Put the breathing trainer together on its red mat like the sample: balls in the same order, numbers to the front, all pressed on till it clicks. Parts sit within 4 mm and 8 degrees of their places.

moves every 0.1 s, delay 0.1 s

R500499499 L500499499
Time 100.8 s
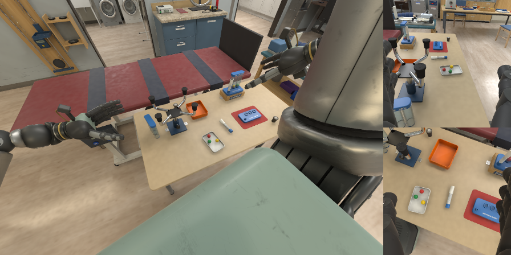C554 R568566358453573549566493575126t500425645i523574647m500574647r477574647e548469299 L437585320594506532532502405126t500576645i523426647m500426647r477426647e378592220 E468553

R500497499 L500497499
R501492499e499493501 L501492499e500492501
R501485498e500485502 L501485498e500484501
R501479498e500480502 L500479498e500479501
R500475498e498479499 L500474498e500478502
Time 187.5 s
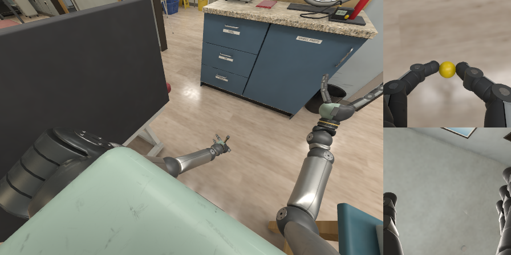C554 R649567347525423559436533569126t500425645i523574647m500574647r477574647e580618242 L569715364547572552570505429019t500520645i523401633m500483646r477406637e477627288 E532553

R500479499e502478501 L499479499e502478501
R499478499e501478501 L499478500e502478501
R499478499e501479501 L500478500e502478501
R499478499e501479501 L500477499e501479501
R499478499e501478501 L500478500e501478501
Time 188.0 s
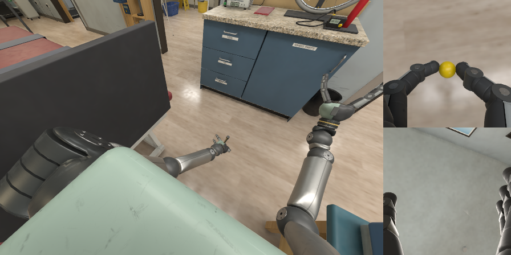C554 R649567347525423559436533569126t500425645i523574647m500574647r477574647e580618242 L569716364547572551570505429019t500520645i523401633m500483646r477406637e477627288 E532553

R499477500e502478501 L499478500e502478501
R499478500e502478501 L500478500e502479501
R499479499e501479501 L500479499e502479501
R499479499e501478501 L500479499e502478501
R499478499e501478501 L499479500e502479501
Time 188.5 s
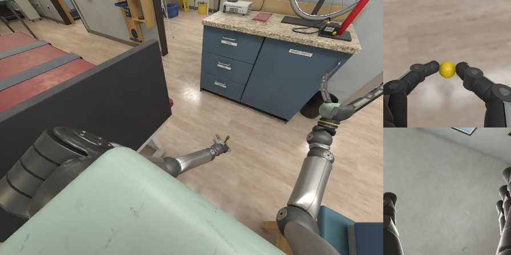C554 R649567348525423559436533569126t500425645i523574647m500574647r477574647e580618242 L569715364547572552570505429019t500520645i523401633m500483646r477406637e477626288 E532553

R499479499e502479501 L499479500e502479501
R499480499e502479501 L499480499e502479502
R499482499e502479501 L499482499e504478502
R499484499e502479501 L500484500e507477503
R499488500e502484501 L500488500e506482503
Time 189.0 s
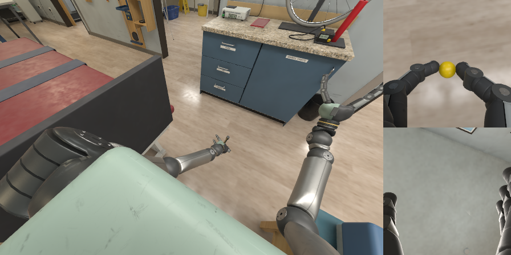C554 R649568347525423559436533569126t500425645i523574647m500574647r477574647e580618241 L568717364547572551570505429019t500520645i523401633m500483646r477406637e478626288 E532553

R500492500e502490501 L500491500e503490502
R500495499e502495501 L500494499e501496501
R499496499
hold
hold
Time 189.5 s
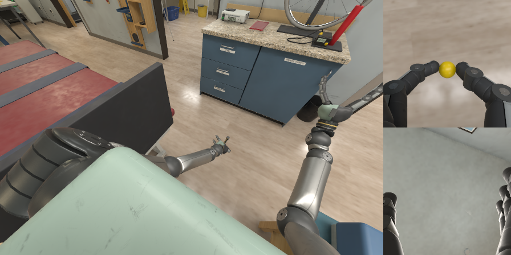C554 R649569347525423559436533569126t500425645i523574647m500574647r477574647e580619241 L569717364547572552570505429019t500520645i523401633m500483646r477406637e479627289 E532553

hold
R499497499
R499495499 L499496500e502496501
R499492499e502491501 L499491500e502492501
R499487499e502487501 L500487499e502487501
R499483499e502483501 L500483499e503483502
